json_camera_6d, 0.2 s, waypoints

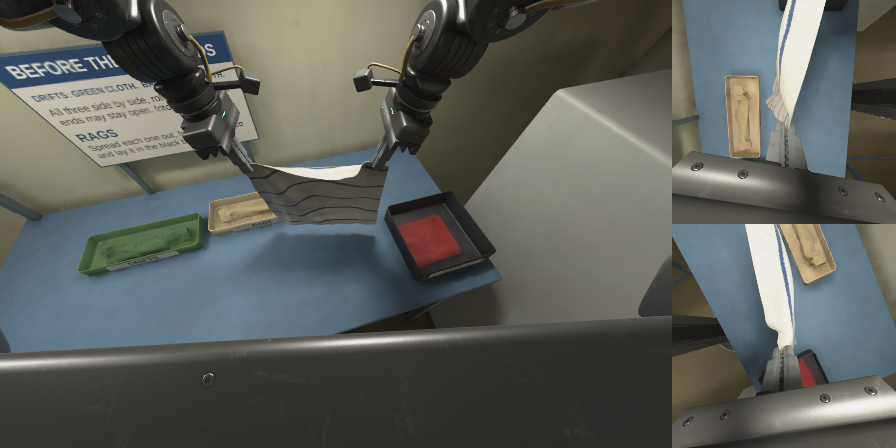R 88 -128 457, -25 50 83, -5 -86 50, 2. L -180 -117 448, 21 49 85, 5 86 -51, 2. Base. Head -3 57. Camera 671, 0 -54 -84
{"right": {"position": [0.088, -0.128, 0.457], "rotation": [-0.966, -0.083, -0.245, -0.053, -0.863, 0.502], "gripper": 0.002}, "left": {"position": [-0.180, -0.117, 0.448], "rotation": [0.977, -0.152, -0.149, 0.055, 0.858, -0.512], "gripper": 0.002}, "base": [0.000, 0.000, 0.000], "head": [-0.051, 1.001]}

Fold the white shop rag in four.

{"right": {"position": [0.088, -0.126, 0.453], "rotation": [-0.966, -0.081, -0.245, -0.054, -0.865, 0.498], "gripper": 0.000}, "left": {"position": [-0.180, -0.115, 0.444], "rotation": [0.977, -0.150, -0.151, 0.054, 0.860, -0.507], "gripper": 0.000}, "base": [-0.053, -0.001, 0.026], "head": [-0.052, 1.001]}
